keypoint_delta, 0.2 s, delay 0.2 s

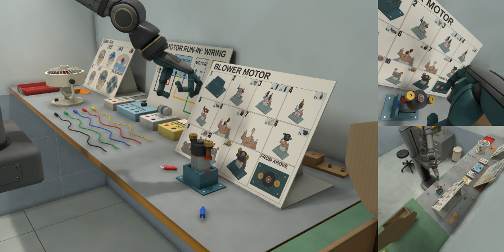R -23 195 821, 0 100 0, 100 0 2, 29, tips 13 11 91, 13 68 91, 6 37 62. Base. Camera 411, 0 30 95, 100 1 0

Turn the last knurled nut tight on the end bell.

done
